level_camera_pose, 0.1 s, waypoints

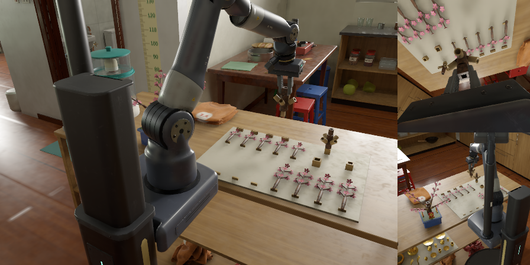R 310 385 1112, 15 96 22, -83 0 55, 23. Base. Camera 1449, -1 44 90, 100 3 0
R577596528515596522417500555023 B500500500

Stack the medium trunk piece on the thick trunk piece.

R564590533513597523413500550000 B501500500
